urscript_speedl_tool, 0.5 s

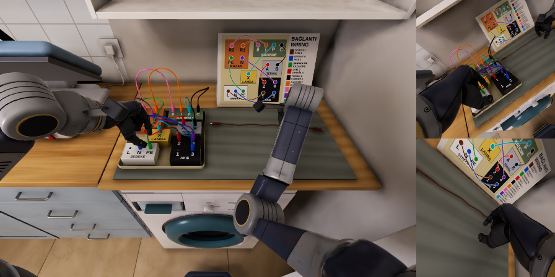R 266 477 475, 17 98 -4, 16 1 99, 12, tips 15 28 124, 15 66 126, 6 44 74, -10 40 66, -22 39 60. L -156 346 314, 24 97 4, -18 9 -98, 12, tips 15 -28 125, 15 -66 126, 6 -44 74, -10 -40 66, -21 -40 59. Base. Head 0 48. Camera 1449, 0 75 67, 100 0 0

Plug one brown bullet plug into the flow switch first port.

speedl(in_tool([-0.208, 0.103, 0.045, 0.04, -0.59, 0.11]), a=5) # right
rq_move(226) # right
set_thumb([0.000, 0.000, 0.000]) # right
set_index([0.000, 0.000, 0.000]) # right
set_middle([0.000, 0.000, 0.000]) # right
set_ring([0.000, 0.000, 0.000]) # right
set_little([0.000, 0.000, 0.000]) # right
speedl(in_tool([0.145, -0.085, 0.074, -0.05, -0.56, 0.29]), a=5) # left
rq_move(223) # left
set_thumb([0.000, 0.000, 0.000]) # left
set_index([0.000, 0.000, 0.000]) # left
set_middle([0.000, 0.000, 0.000]) # left
set_ring([0.000, 0.000, 0.000]) # left
set_little([0.000, 0.000, 0.000]) # left
set_base([0.000, 0.000, 0.000])
set_head([0.00, 0.00])
